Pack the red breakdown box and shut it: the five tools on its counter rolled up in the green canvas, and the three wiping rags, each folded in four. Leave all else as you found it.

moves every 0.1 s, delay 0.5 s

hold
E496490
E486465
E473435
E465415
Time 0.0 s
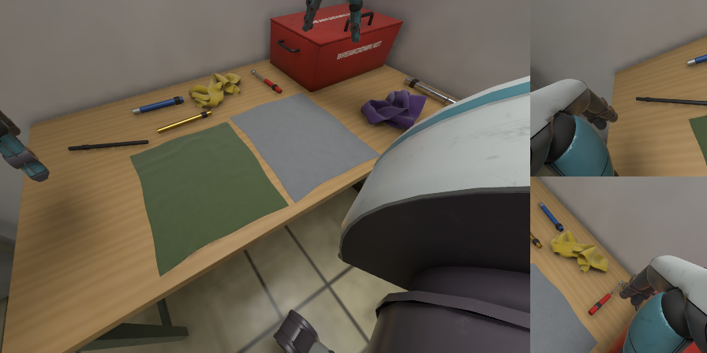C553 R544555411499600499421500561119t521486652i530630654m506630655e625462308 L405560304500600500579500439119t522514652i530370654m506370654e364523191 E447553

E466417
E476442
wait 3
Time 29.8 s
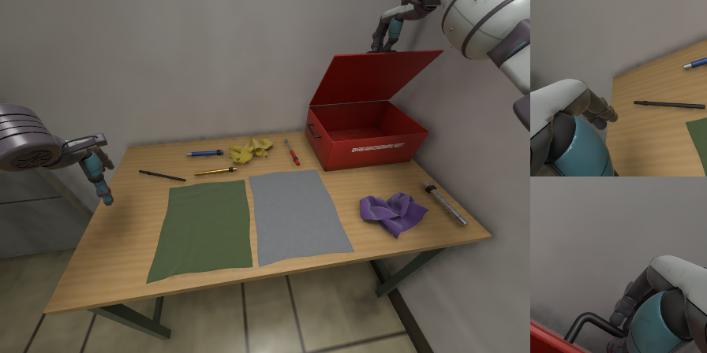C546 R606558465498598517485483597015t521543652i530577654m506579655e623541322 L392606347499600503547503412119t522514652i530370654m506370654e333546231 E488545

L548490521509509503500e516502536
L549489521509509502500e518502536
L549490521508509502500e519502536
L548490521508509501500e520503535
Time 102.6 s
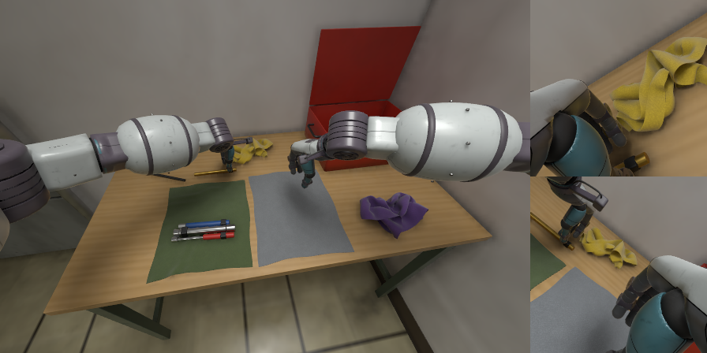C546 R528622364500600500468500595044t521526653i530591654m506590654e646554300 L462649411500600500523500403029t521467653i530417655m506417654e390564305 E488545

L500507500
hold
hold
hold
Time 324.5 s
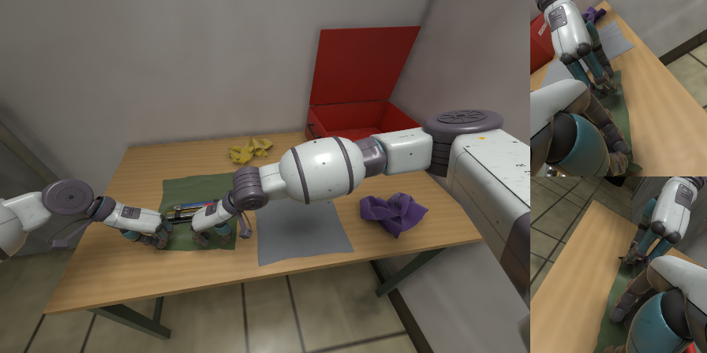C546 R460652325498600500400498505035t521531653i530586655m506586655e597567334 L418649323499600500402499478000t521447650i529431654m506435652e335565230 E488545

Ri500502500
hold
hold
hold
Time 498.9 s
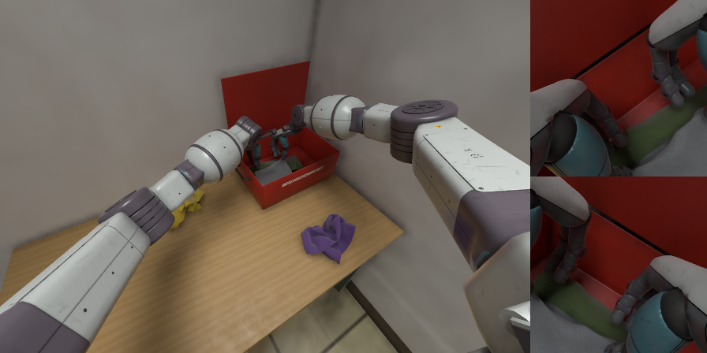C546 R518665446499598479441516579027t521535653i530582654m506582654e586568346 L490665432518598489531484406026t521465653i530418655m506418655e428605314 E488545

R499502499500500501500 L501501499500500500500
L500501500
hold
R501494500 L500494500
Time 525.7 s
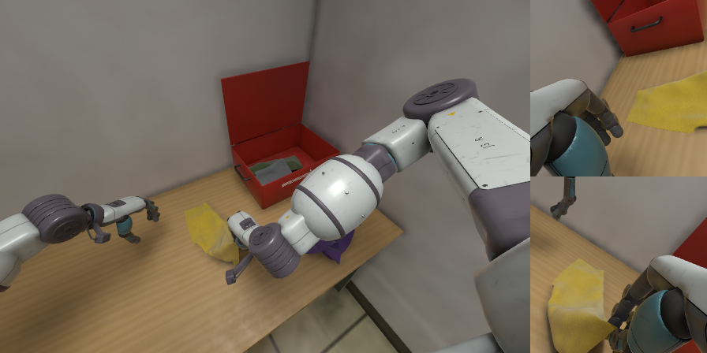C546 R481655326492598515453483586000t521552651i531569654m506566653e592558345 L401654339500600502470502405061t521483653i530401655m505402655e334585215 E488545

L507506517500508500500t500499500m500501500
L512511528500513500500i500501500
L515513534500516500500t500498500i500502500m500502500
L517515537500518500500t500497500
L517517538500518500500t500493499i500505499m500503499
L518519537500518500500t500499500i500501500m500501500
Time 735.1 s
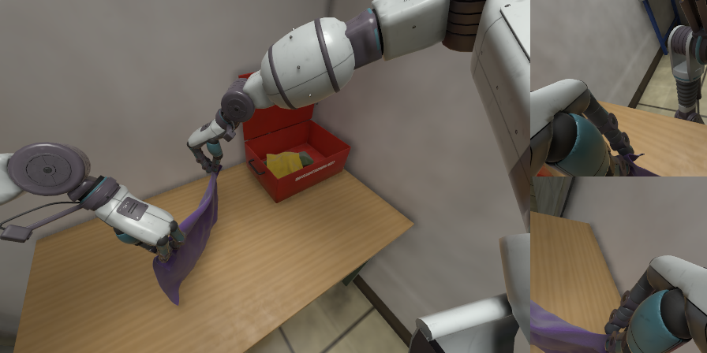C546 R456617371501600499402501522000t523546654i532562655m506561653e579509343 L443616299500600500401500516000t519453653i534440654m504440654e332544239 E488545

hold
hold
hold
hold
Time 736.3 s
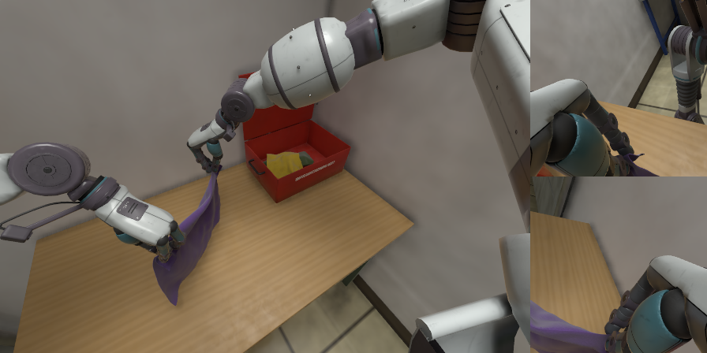C546 R456617371501600499402501522000t523546654i532562655m506561653e579509343 L443616299500600500401500516000t519453653i534440654m504440654e332544239 E488545

hold
hold
R500501500 L500501500
R500506500 L500506500
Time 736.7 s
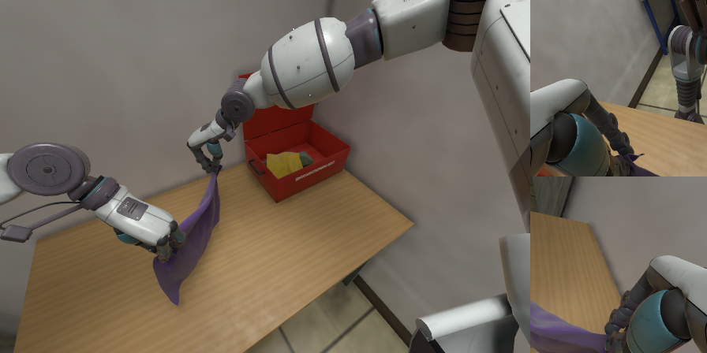C546 R456617371501600499402501522000t523546654i532562655m506561653e579509343 L443616299500600500401500516000t519453653i534440654m504440654e332544239 E488545

R500512500e501512504 L500512500
R499519500e502521507 L499519500
R498524501 L498524500e500505502
R498526502 L497526500
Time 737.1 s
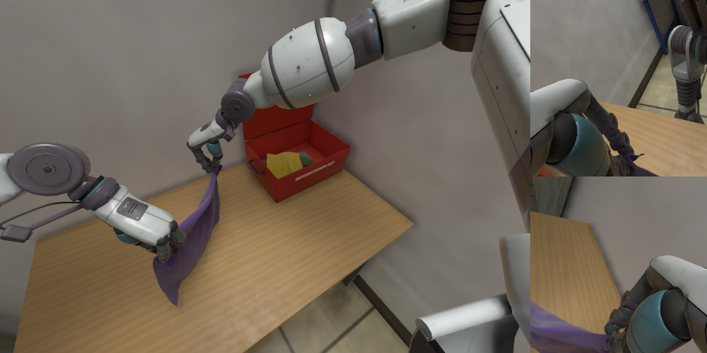C546 R456617371501600499402501522000t523546654i532562655m506561653e579509343 L443616299500600500401500516000t519453653i534440654m504440654e332544239 E488545

R496525502e495520506 L495525501
R492525502e496528508 L491524500
R487523502e491526508 L487521500
R481515504501500501500e483515506 L481516502
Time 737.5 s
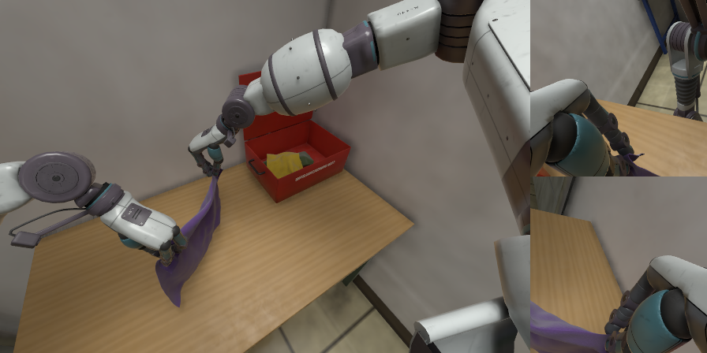C546 R455622371501600499402501522000t523546654i532562655m506561653e579513344 L443621299500600500401500516000t519453653i534440654m504440654e332545240 E488545

R477511504e478508505 L477512503
R476509504e476507505 L475509503
R475510503 L475509503
R475508504 L475508504
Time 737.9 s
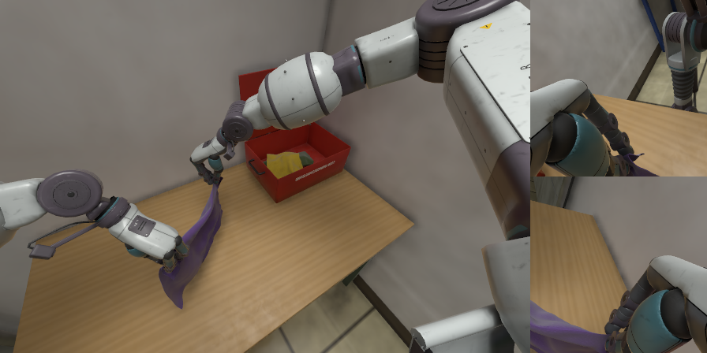C546 R453632371501600499402501522000t523546654i532562655m506561653e577522347 L441631299500600500401500516000t519453653i534440654m504440654e332548240 E488545

R475508505 L475509505
R476511504 L476510504
R477511504e475509503 L476511504
R477512504e475508502 L477512503
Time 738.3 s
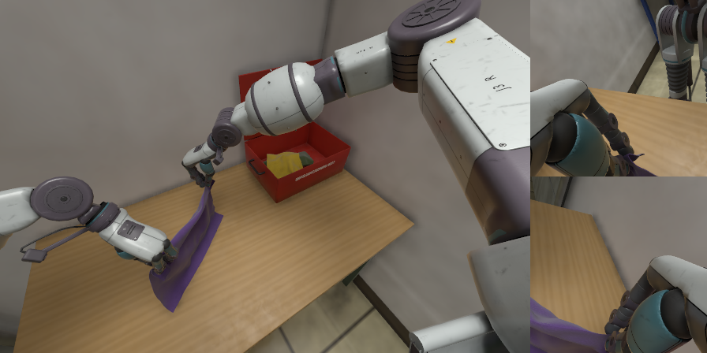C546 R444637373500600499402500522000t523546654i532562655m506561653e570527349 L432636301500600500401500516000t519453653i534440654m504440654e331550235 E488545

R477512504 L477512503
R477513504 L477513503
R477512504 L477513504
R478513504e481520501 L477513504
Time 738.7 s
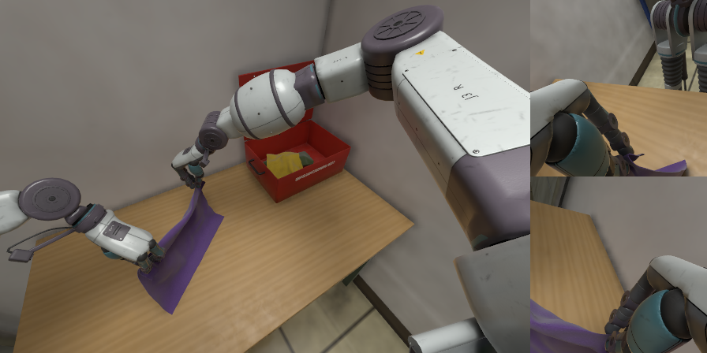C546 R434641375500600499402500522000t523546654i532562655m506561653e560532351 L422640302501600500401500516000t519453653i534440654m504440654e330551229 E488545

R478514504e484526501 L478513504
R479515503e483526500 L478514503e500499499
R478515503 L478515503
R478513504501500500500 L478514504
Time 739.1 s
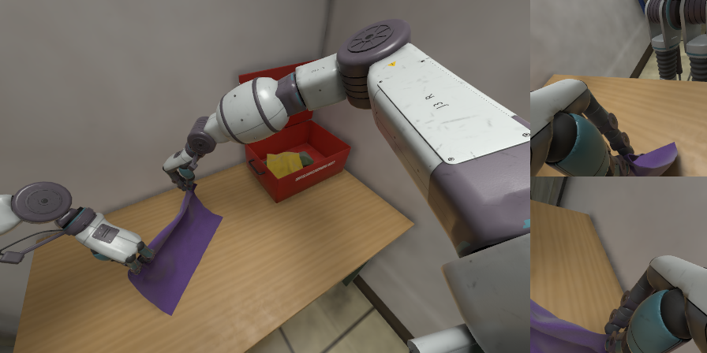C546 R425646376500600499402500522000t523546654i532562655m506561653e551536352 L413645304501600500401501516000t519453653i534440654m504440654e329552226 E488545

R479516503 L478516503500500501500
R479516504 L479515503
R479516504 L479515504
R480516504 L480516503
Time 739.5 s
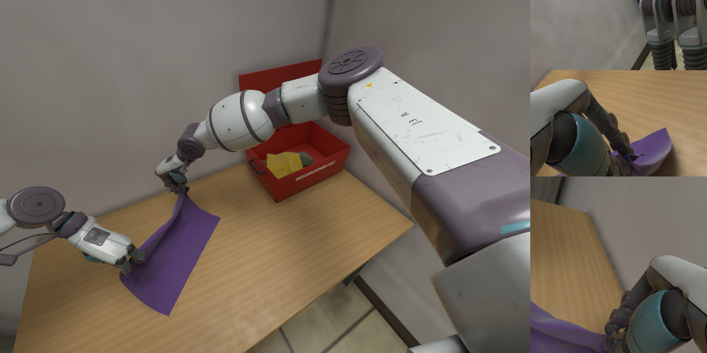C546 R416651377500600499402500522000t523546654i532562655m506561653e543546352 L404650305501600500401501516000t519453653i534440654m504440654e329553224 E488545

R480518503e477516494 L480517503
R480517504 L480517503
R480517503 L480518503
R481519503 L480518503
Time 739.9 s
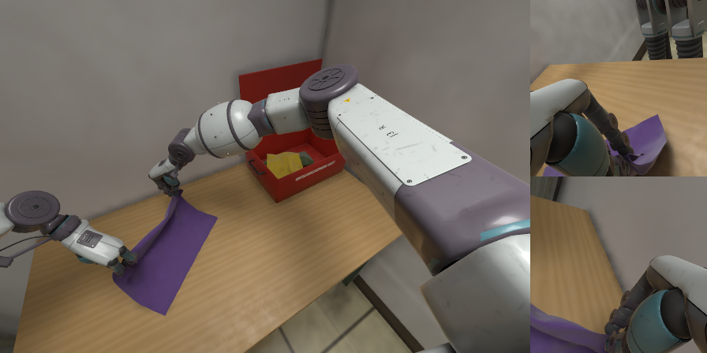C546 R408657379501600500402501521000t523546654i532562655m506561653e535553351 L395656307500600500401500516000t519453653i534440654m504440654e329554224 E488545

R482518503 L481517503
R485515503 L484514502
R489511502 L489511501
R494506501 L494507500e500498503
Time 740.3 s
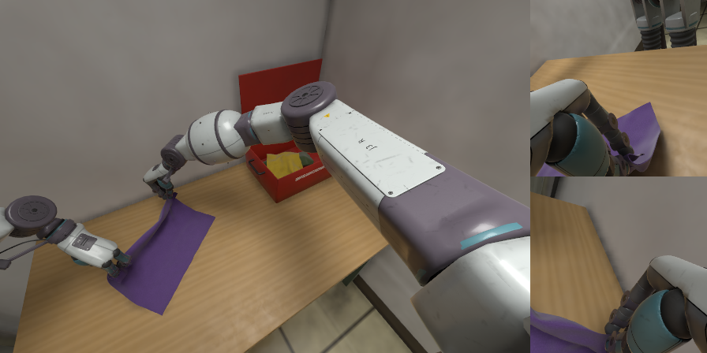C546 R399664381500600499402500521000t523546654i532562655m506561653e526561349 L387663308500600500401500516000t519453653i534440654m504440654e329556225 E488545

hold
hold
hold
hold
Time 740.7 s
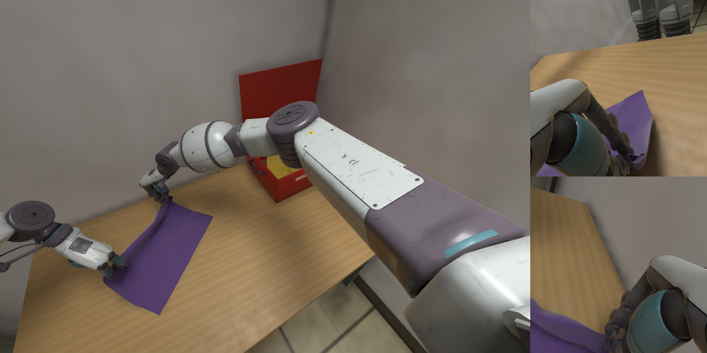C546 R393671381500600499402501521000t523546654i532562655m506561653e518569345 L380669309500600500401500516000t519453653i534440654m504440654e330558226 E488545

hold
R503498499500501500500 L501498499500501500500
R506495497500502500500 L503495497500503500500
R511492495500503500500 L506492495500504500500
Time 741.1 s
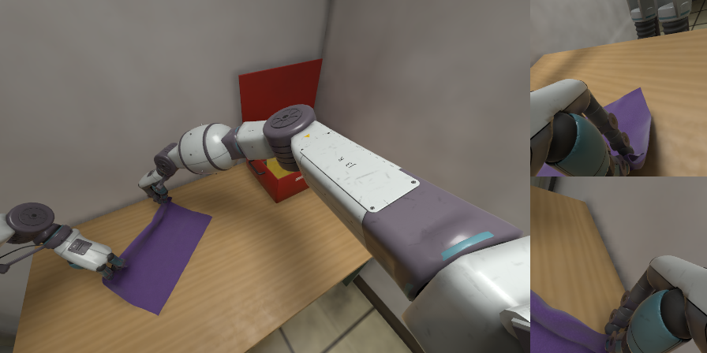C546 R392671382500600500402500521000t523546654i532562655m506561653e516571344 L379670309500600500401500516000t519453653i534440654m504440654e330557227 E488545

R515492493500504500500m500495498 L508491492500505500500
R517492493500504500500 L509492491500504500500
R517492493499504500500 L510493491500504500500
R516495492e520493505 L510495492499503500500
R517497492499502500500e523503505 L511496492499503500500
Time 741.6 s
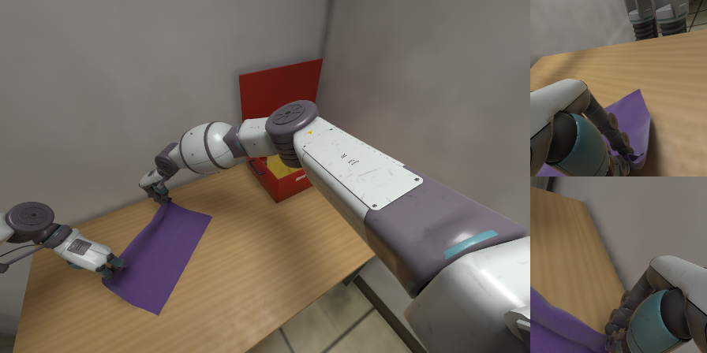C546 R393670381500600500403500523000t523546654i532562655m506560652e518569345 L380669309500600501402500519000t519453653i534440654m504440654e330557227 E488545

R517499493e523503504 L512498492
R519500494e520498504 L513500491
R518501493 L513502491500500499500
R517503492 L514504491
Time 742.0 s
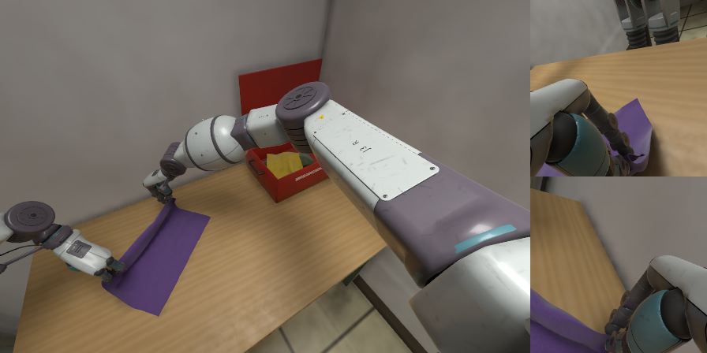C546 R400667378500600500404500529000t523546654i532562655m506559652e523561348 L384666305500600501403500524000t519453653i534440654m504440654e329556225 E488545

R517505493 L514505492
R517506494 L515505493
R518507495 L515506493
R518508495 L516507493
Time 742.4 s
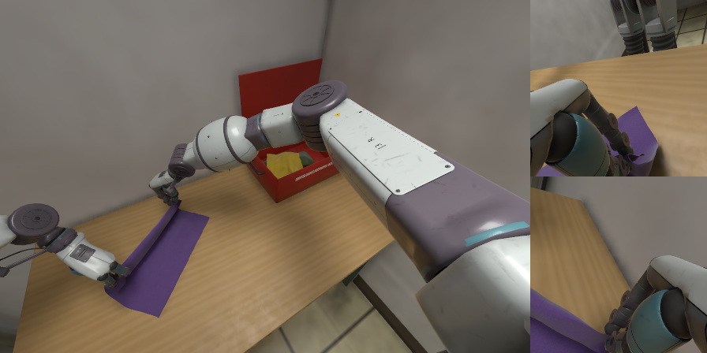C546 R407667375500600500405500530000t523546654i532562655m506559652e532561350 L388666302500600500404500526000t519453653i534440654m504440654e329556224 E488545

R517509494e518509501 L515509494
R516510495e520517499 L514510494
R515512495e518518499 L513512495
R514511498 L513512495
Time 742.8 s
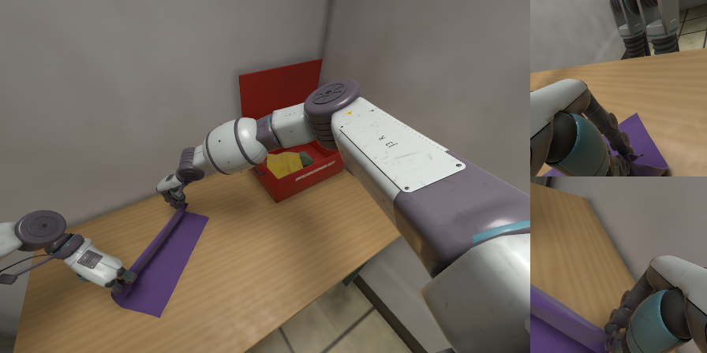C546 R414669373500600500405500530000t523546654i532562655m506559652e539560351 L394668299500600500404500526000t519453653i534440654m504440654e329557224 E488545

R513513496 L513513495
R513514496 L512514495
R512515496 L511515496
R512516497 L511515496e502503510
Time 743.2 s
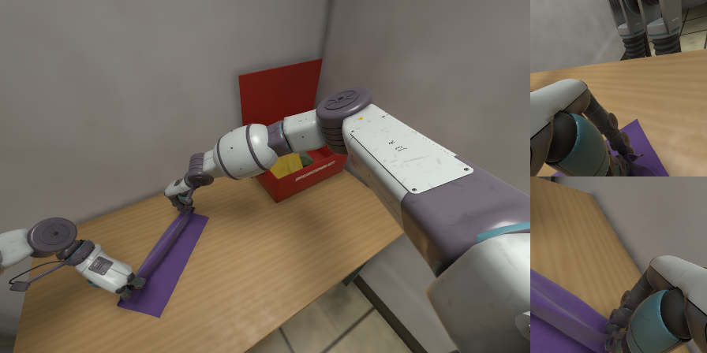C546 R421673370500600499405500530000t523546654i532562655m506559652e546564351 L400671296500600500404500526000t519453653i534440654m504440654e330558225 E488545

R509513499 L508512498
R506510499 L506509499
R503507499 L503506498
hold
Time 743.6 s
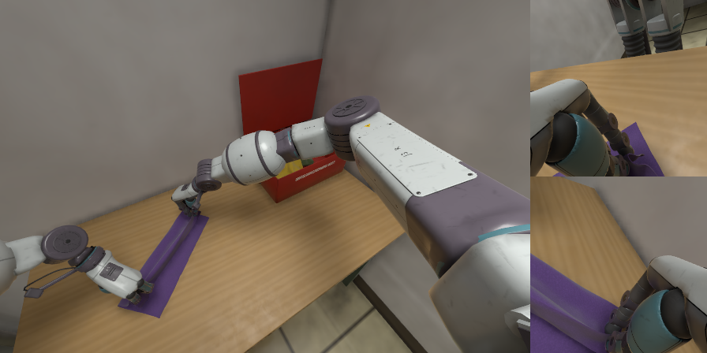C546 R426678369500600500404500530000t523546654i532562655m506559652e551569350 L405677294500600500404500526000t519453653i534440654m504440654e330560228 E488545

hold
R500499500
hold
hold
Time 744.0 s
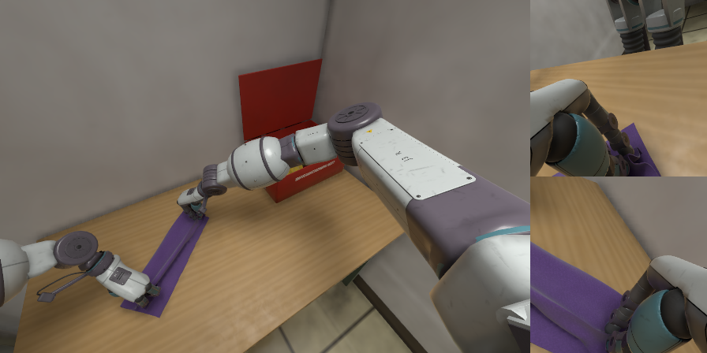C546 R429683368500600499404500530000t523546654i532562655m506559652e554572350 L408682294501600500404501526000t519453653i534440654m504440654e331562232 E488545

hold
R500500500
L500500500
R500499500500499498500 L501499499500499499500
R501498499500498496500 L503498498499498497500
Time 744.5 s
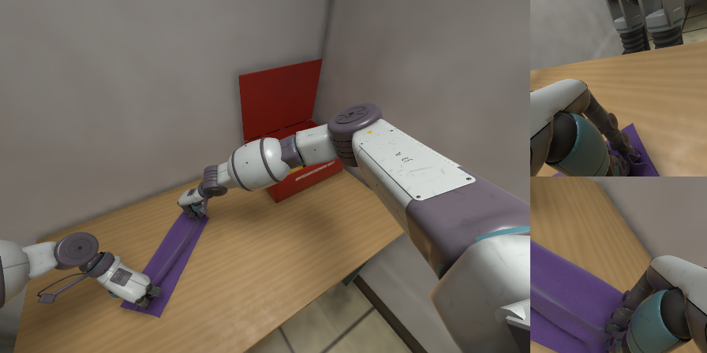C546 R429683368500600499405500530000t523546654i532562655m506559652e554573350 L408682293501600500404501526000t519453653i534440654m504440654e331562232 E488545

R501497499499497494500 L505498496499497494500
R502499498498497492500e482482503 L506499495498496492500
R501499499498497492500 L507500495498497492500
R501499498498498492500e487495501 L507500496498499492500
R503501500498500492500e493504499 L508502495499500492500
R504503500498500492500 L508503496499499492500
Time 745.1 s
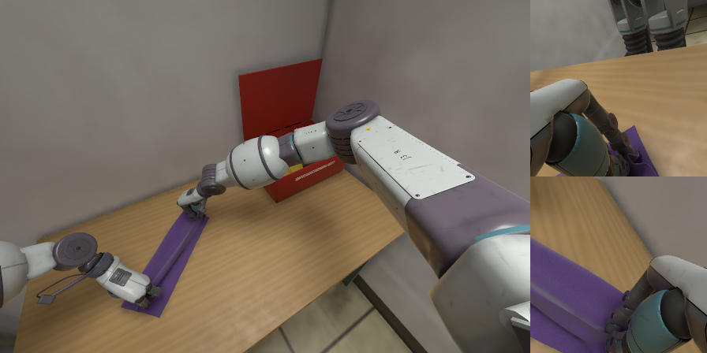C546 R429682368503600499404503528000t523546654i532562655m506559652e552571350 L409681293503600499403503525000t519453653i534440654m504440654e331562231 E488545

R502504500499500495500 L506505497
R500508499499500497500 L502508498499500497500
R499509500 L499509499
R498507501 L498507500
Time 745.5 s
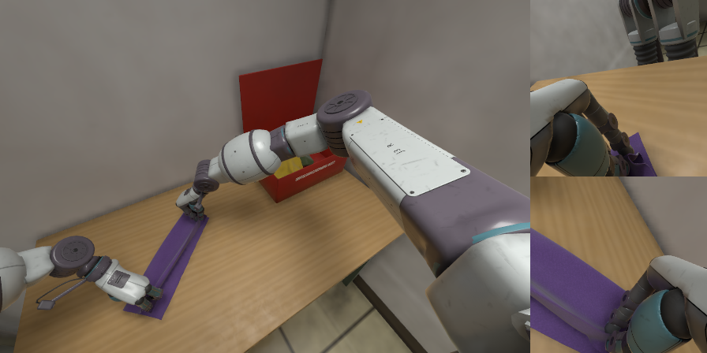C546 R431682367514599497404515524000t523546654i532563655m506559652e547566351 L413681291514599497403515521000t519453653i534440654m504440654e331564229 E488545

hold
hold
hold
R499499500500499499500 L499500500500499499500
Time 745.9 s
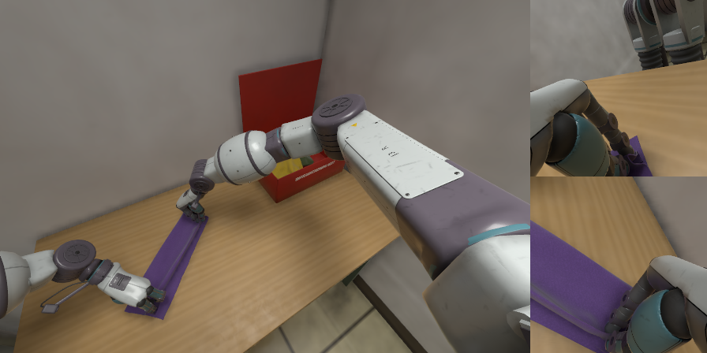C546 R431684367520598495405521524000t523546654i532563655m506559652e544568351 L415683290521598496404521521000t519453653i534440654m504440654e331566230 E488545

R497498500499498497500 L499498500500498497500
R495496500499497495500 L498496500499497495500
R493494499499497493500 L497495500498497494500
R493493499499497492500 L498494500498497493500
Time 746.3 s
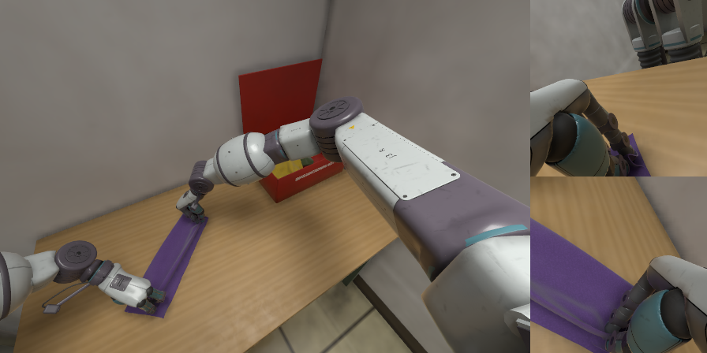C546 R431685367521598495405521524000t523546654i532563655m506559652e543569350 L414684290521598496405521521000t519453653i534440654m504440654e331567230 E488545

R494492500499498492500 L499493501499498492500
R495492500498499492500 L499493501499499492500
R495492500498499492500 L499493501499499492500
R495492500499500492500 L499492501499499492500
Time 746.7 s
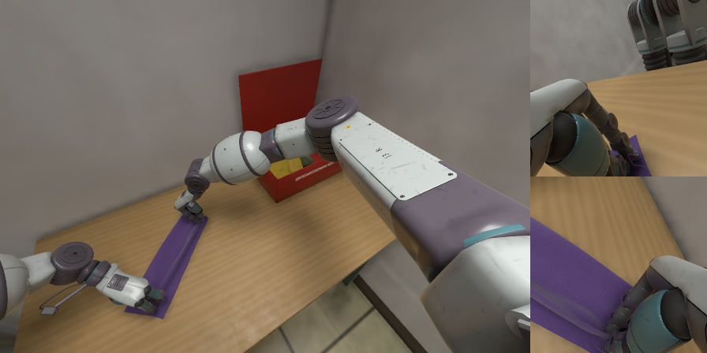C546 R430684366525597494406526521000t523546654i532563655m506559652e540569350 L414683290525597496405526518000t519453653i534440654m504440654e331567228 E488545

R495492500499500492500 L498493501499500492500e500500501
R496492500499500493500 L498494500499500493500
R497495500499500495500 L499495501499500494500
R499497501500500497500 L500497500
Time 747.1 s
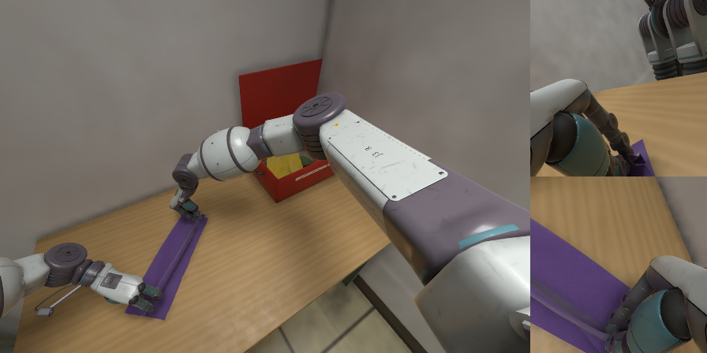C546 R428681366536593493409536518000t523546654i532563655m506559652e533567349 L414680290536593494408536515000t519453653i534440654m504440654e331568227 E488545

R499499500
hold
hold
hold
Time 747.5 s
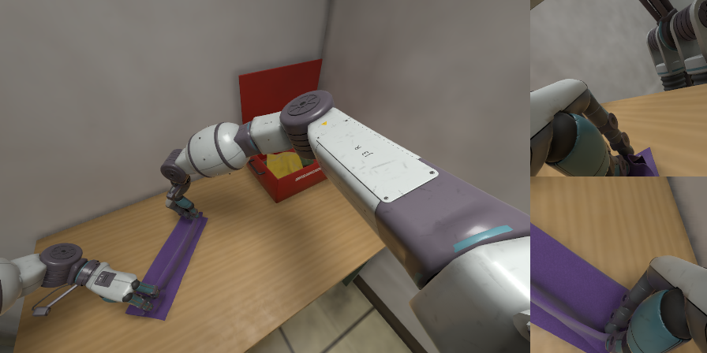C546 R427678366545589491413546517000t523546654i532563655m506559652e526565348 L414677290545589493412545514000t519453653i534440654m504440654e331568227 E488545

R500500500
hold
hold
R502500500 L502500500500500501500
R505500499500500502500 L505500500
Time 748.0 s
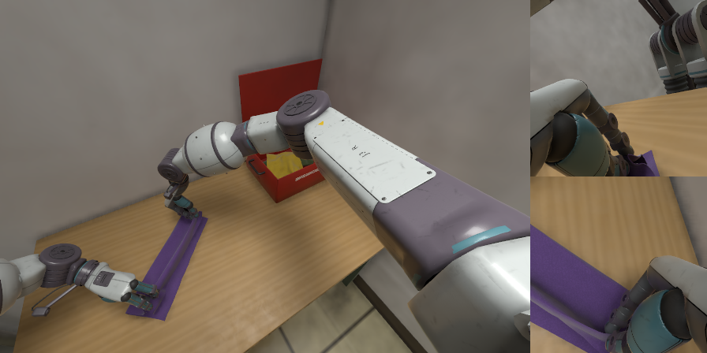C546 R427677366546588491413547517000t523547654i532563655m506559652e524565348 L414676290547588493413547514000t519453653i534440654m504440654e331569227 E488545

R508500499500500503500 L508500499501500503500
R510500499500500504500 L510500498501500504500
R511500499501500504500 L510500498501500504500
R511500498501500504500 L510500498500500503500
R510501498500500504500 L510500499500500503500
R510500499500500504500e516496503 L510500499501500504500
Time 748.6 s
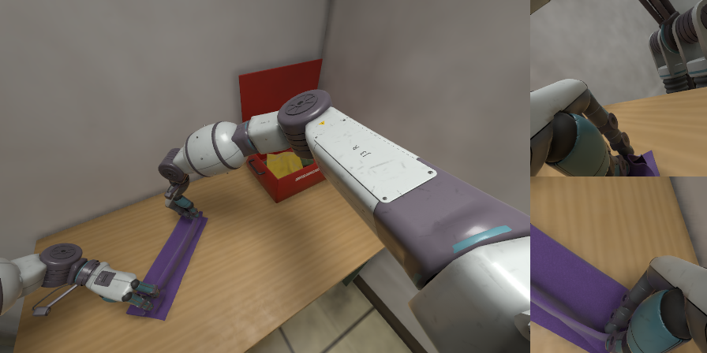C546 R427678366546589491413546517000t523547654i532563655m506559652e525565348 L415676291546589493412546514000t519453653i534440654m504440654e331569227 E488545

R510500499500500504500 L510500499501500504500
R510499498501500503500 L510499498501500504500
R509501498501500503500 L509500498500500503500
R507501499 L507500499500500502500
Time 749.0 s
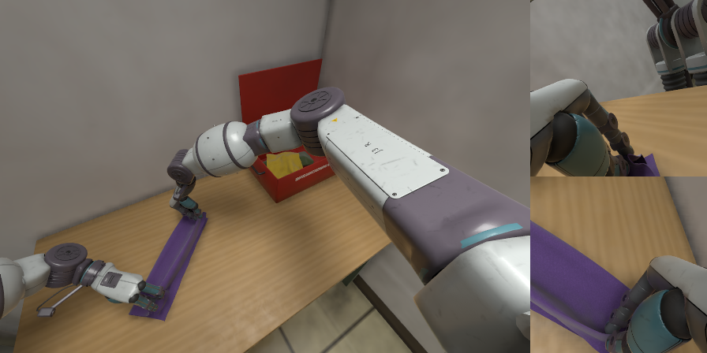C546 R431678366541591492411541517000t523546654i532563655m506559652e532564350 L418677290541591494410542514000t519453653i534440654m504440654e331568227 E488545

R504500500
L501500500
hold
hold
